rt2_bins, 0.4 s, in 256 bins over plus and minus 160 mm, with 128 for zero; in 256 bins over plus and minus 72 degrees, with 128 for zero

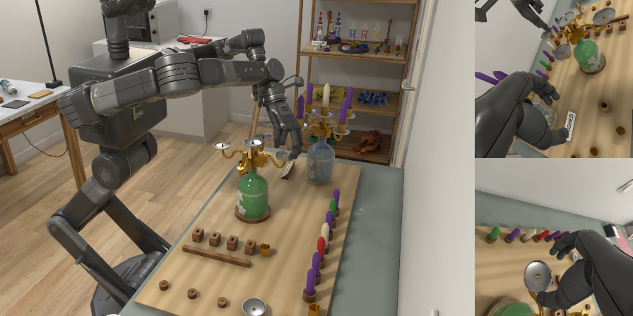R 553 -24 1029, -7 -7 -100, 77 -64 -1, 63, tips 15 6 125, 23 84 125, 6 85 125, -10 42 58, -22 41 52. L 380 259 1056, 0 0 -100, -64 76 0, 47, tips 14 -16 124, 24 -78 125, 6 -77 125, -10 -40 66, -21 -39 60. Base. Camera 805 -1046 1571, -32 82 -48, 93 36 -2

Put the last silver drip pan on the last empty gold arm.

0 130 50 114 130 126 128 58 128 128 128 128 129 128 128 129 128 128 127 132 129 126 131 128 127 128 128 128 128 132 128 128 128 128 128 128 128 128 128 128 128 128 128 128 128 128 128 128
